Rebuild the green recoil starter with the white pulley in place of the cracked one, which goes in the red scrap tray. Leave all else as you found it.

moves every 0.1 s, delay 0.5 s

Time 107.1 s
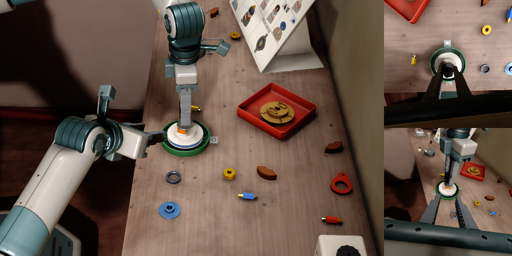C541 R478702480541557571587500451040e408690364 L496719511500600500496500400028e459655587

L499501501500575500500
L499501501500576500500
L499501501500576500500
L499501501500576500500
L499501501500575500500
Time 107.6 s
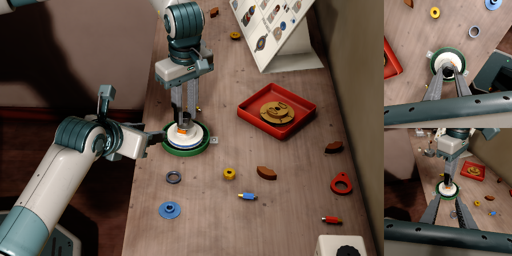C541 R478702480541557571587500451040e408690364 L496719511500600500412500453028e460659588

L499501501500575500500
L499501501500575500500
L499501501500576500500
L499501501500576500500
L499501501500576500500
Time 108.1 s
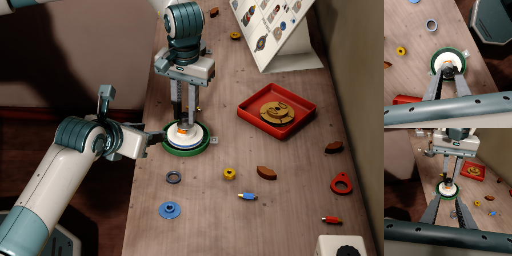C541 R478702480541557571587500451040e408690364 L496719511500600500415500552028e460661588

L499501501500576500500
L499501501500575500500
L499501501500572500500
L499501501500552500500
L499501501500530500500
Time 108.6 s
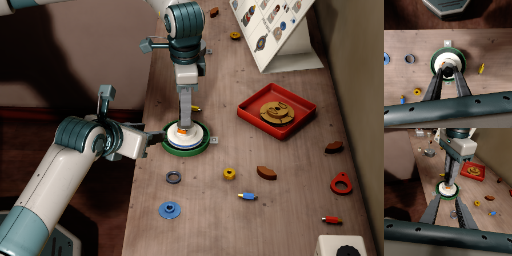C541 R478702480541557571587500451040e408690364 L496719511500600500502500600028e460663588

hold
hold
hold
hold
L499501501500500500511
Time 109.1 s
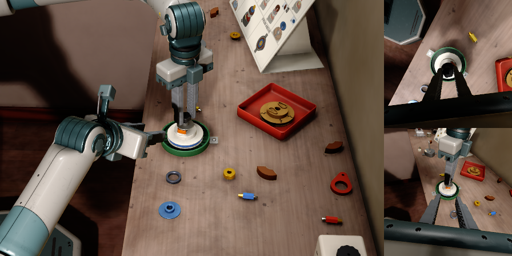C541 R478702480541557571587500451040e408690364 L496720511500600500582500557028e460664587

hold
hold
hold
L499498501500488500500
L499498501500466500500
L499499501500444500500
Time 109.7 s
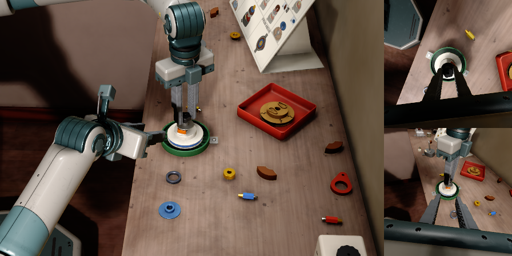C541 R478702480541557571587500451040e408690364 L496720511500600500584500554031e460664587

L499499501500432500500
L499499501500427500500
L499499501500425500500
L499499501500425500500
L499499501500425500500
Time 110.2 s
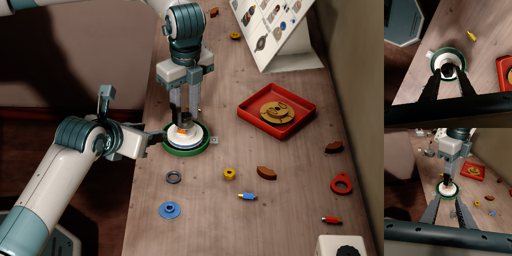C541 R478702480541557571587500451040e408690364 L496720511499600500577500563039e460665587

L499499501500425500500
L498499501500425500500
L498499501500425500500e500493497
L498498501500425500500
L499498501500425500500
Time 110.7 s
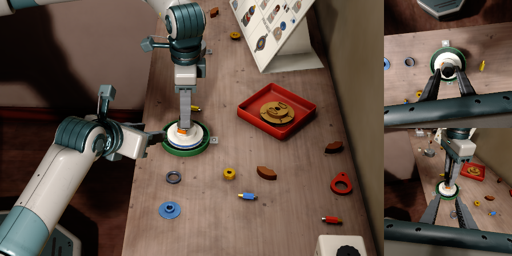C541 R478702480541557571587500451040e408690364 L496720511500600500490500599039e460663587

L499498501500425500500
L499499501500425500500
L499499500500425500500
L499499500500425500500
L499499500500425500500
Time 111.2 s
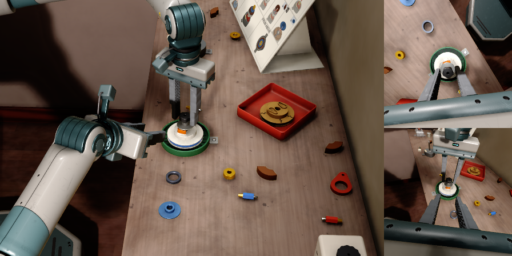C541 R478702480541557571587500451040e408690364 L496720511500600500405500532039e460660588

L499499501500425500500
L499499501500425500500
L499499501500425500500
L499499501500425500500
L499499501500424500500
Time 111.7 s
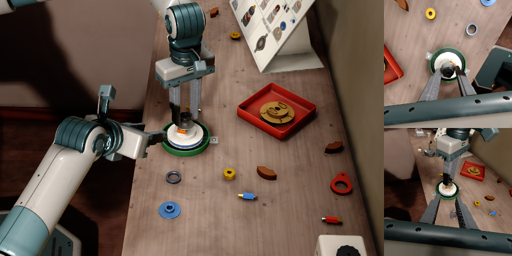C541 R478702480541557571587500451040e408690364 L496720511500600500419500442039e460658588

L499498501500424500500
L498498501500425500500
L498499501500425500500
L499499501501425500500
L499499501500425500500
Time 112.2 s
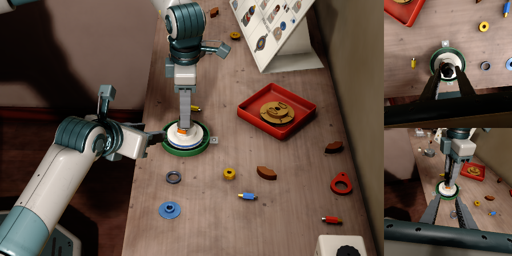C541 R478702480541557571587500451040e408690364 L496720511500600500519500402039e459655588

L499499501500437500500
L499499501500460500500
L499499501500481500500
hold
L499498501500498500461
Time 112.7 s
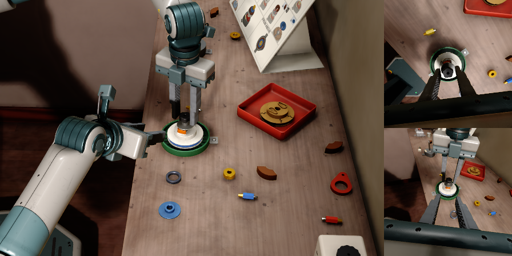C541 R478702480541557571587500451040e408690364 L496720511500600500595500468039e458651587

hold
L499498501500500500500
hold
hold
hold
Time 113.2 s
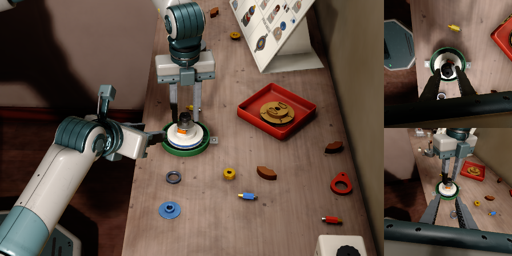C541 R478702480541557571587500451040e408690364 L496720511500600500599500513039e458650587

L499498501500523500500
L499499501500547500500
L499499501500566500500
L499499501500573500500
L499499501500574500500
L499499501500575500500
L499499501500575500500
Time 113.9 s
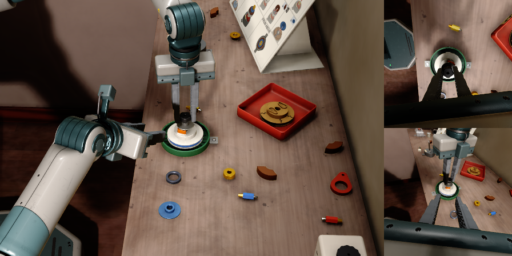C541 R478702480541557571587500451040e408690364 L496720511500600500600500503028e458651587

L499499501500575500500
L499499501500575500500
L499499501500575500500
L499499501500575500500
L499499501500575500500
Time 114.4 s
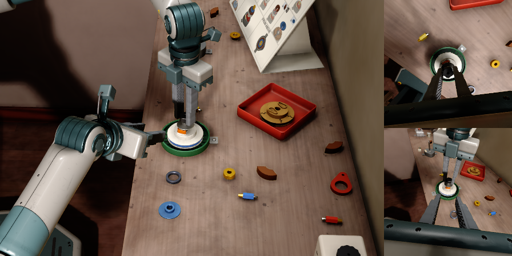C541 R478702480541557571587500451040e408690364 L496720511500600500565500424028e459654587

L499499501500576500500
L499499501500576500500
L499499501500576500500
L499499501500575500500
L499499501500575500500
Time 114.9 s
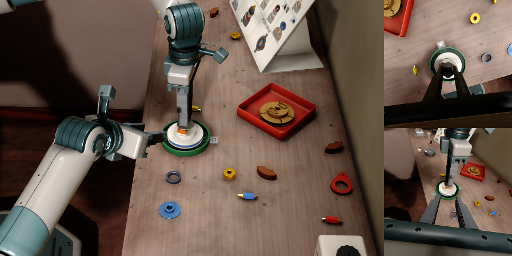C541 R478702480541557571587500451040e408690364 L496720511500600500466500406028e459657588

L499499501500575500500
L499499501500575500500
L499499501500575500500
L499499501500575500500
L499499501500576500500
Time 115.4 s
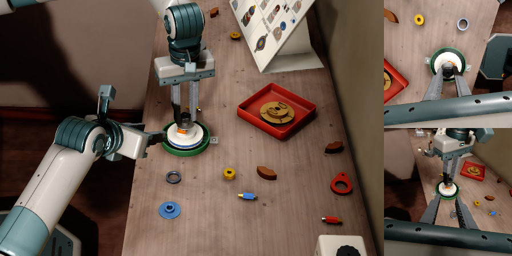C541 R478702480541557571587500451040e408690364 L496720511500600500400500493028e460661588

L499499501500576500500
L499499501500575500500
L499499501500575500500
L499499501500575500500
L499499501500575500500
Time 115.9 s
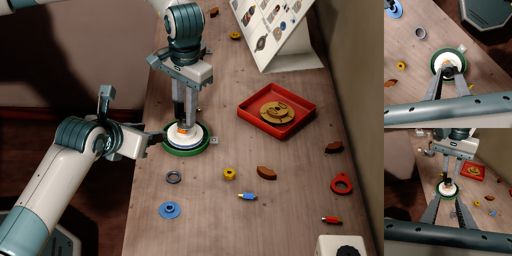C541 R478702480541557571587500451040e408690364 L496720511500600500443500582028e460663588

L499499501500572500500
L499499501500552500500
L499499501500530500500
hold
hold
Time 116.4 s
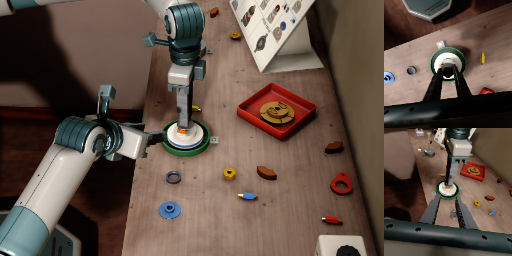C541 R478702480541557571587500451040e408690364 L496720511500600500533500594028e460664587

hold
hold
L499499501500500500511
hold
hold
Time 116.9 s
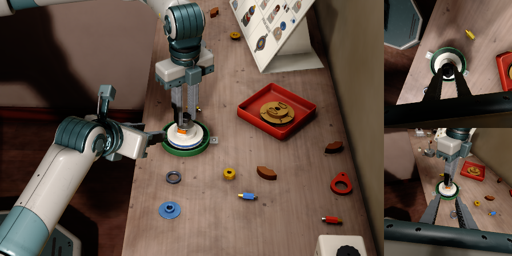C541 R478702480541557571587500451040e408690364 L496720511500600500585500553028e460665587

hold
L499499501500487500500
L499499501500465500500
L499499501500444500500
L499499501500431500500
L499498501500427500500
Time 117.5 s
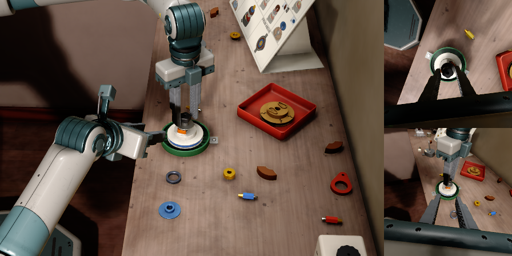C541 R478702480541557571587500451040e408690364 L496720511500600500585500553039e460665587

L498498501500425500500
L498499501500425500500
L498499501500425500500
L499499501500425500500
L499499501500425500500
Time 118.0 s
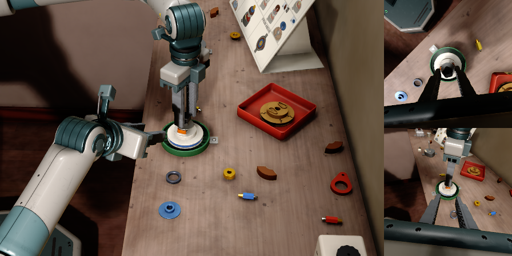C541 R478702480541557571587500451040e408690364 L496720511500600500550500586039e460664587

L499499501500424500500e499493499
L499499501500424500500
L499498501500425500500
L499498500500425500500
L499499501500425500500
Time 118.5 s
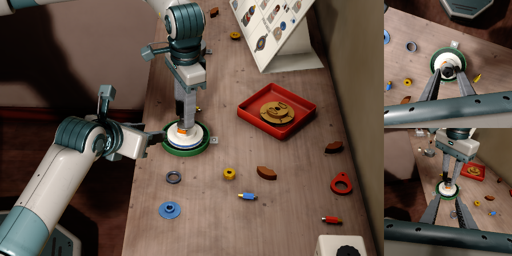C541 R478702480541557571587500451040e408690364 L496720511500600500442500582039e460662587

L499499501500425500500
L499499501500425500500
L499498501500425500500
L499499501500425500500
L498499501500424500500
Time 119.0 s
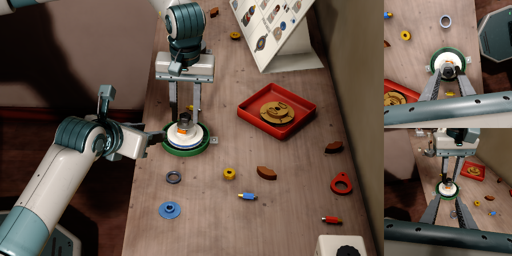C541 R478702480541557571587500451040e408690364 L496720511500600500400500501039e460660588

L498499500500425500500
L499499500500425500500
L499498501501425500500
L499498501501424500500
L499499501500424500500
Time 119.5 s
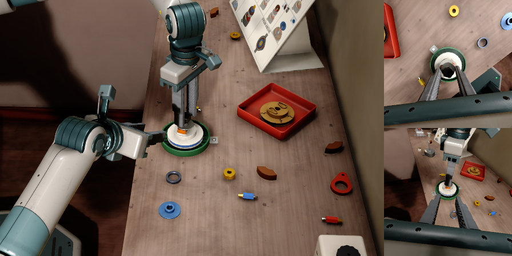C541 R478702480541557571587500451040e408690364 L496720511499600500458500409039e459657588

L499499501500425500500
L499499501500425500500
L499498501500425500500
L499499501500437500500
L499499501500459500500
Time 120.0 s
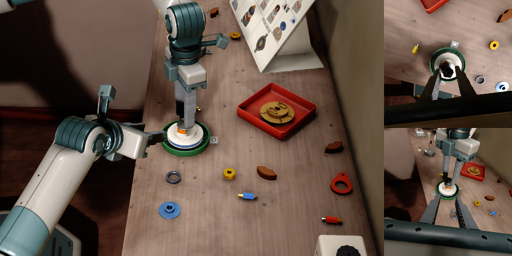C541 R478702480541557571587500451040e408690364 L496720511500600500549500413039e459654587

L498499501
hold
L499499501500499500461
L499499501
hold
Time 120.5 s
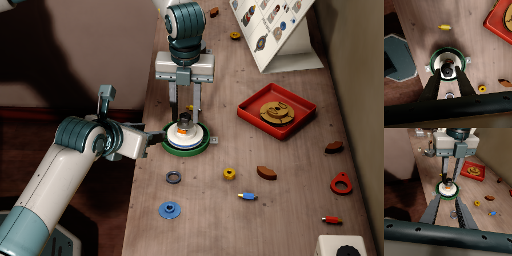C541 R478702480541557571587500451040e408690364 L496720511500600500600500504039e458650587

hold
hold
hold
L499499501500523500500
L499499501500547500500
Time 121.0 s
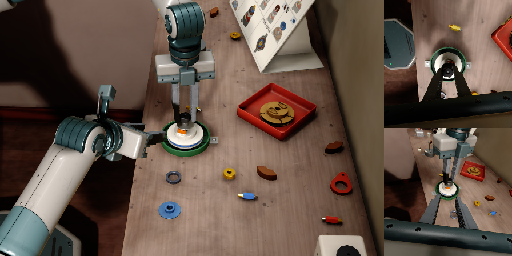C541 R478702480541557571587500451040e408690364 L496720511500600500599500514028e458650587

L499499501500566500500
L499499501500572500500
L499499501500574500500
L499499501499575500500
L499499501499575500500
L499499501499575500500
L499499501499575500500
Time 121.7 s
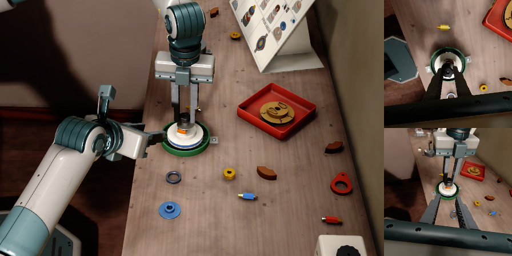C541 R478702480541557571587500451040e408690364 L496720511500600500597500475028e458651587

L499499501499575500500
L499499501499575500500
L499499501500575500500
L499499501500576500500
L499499501500576500500
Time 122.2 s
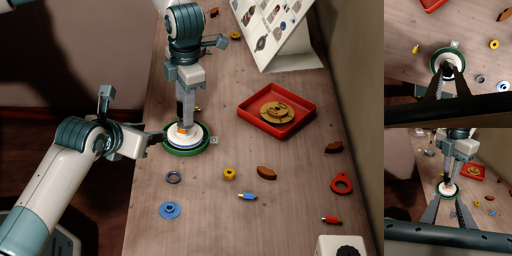C541 R478702480541557571587500451040e408690364 L496720511500600500518500402028e459656588

L499499501499576500500
L499499501499575500500
L499499501499575500500
L499499501500575500500
L499499501500575500500
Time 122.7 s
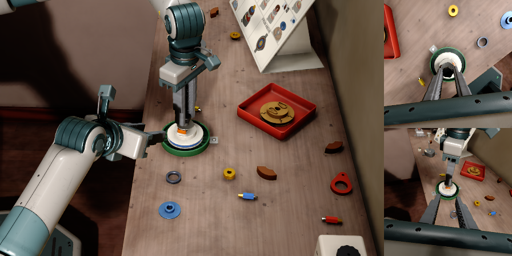C541 R478702480541557571587500451040e408690364 L496720511500600500424500435028e460659588

L499499501500575500500
L499499501500575500500
L499499501500575500500
L499499501500575500500
L499499501500576500500
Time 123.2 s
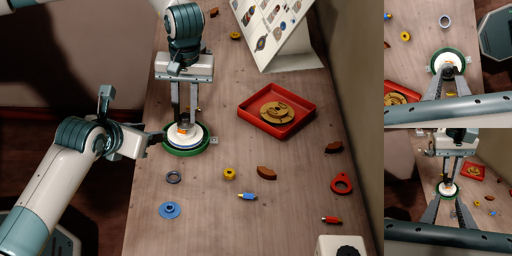C541 R478702480541557571587500451040e408690364 L496720511500600500406500533028e460662588

L499499501500576500500
L499499501500575500500
L499499501500575500500
L499499501500571500500
L499499501500552500500
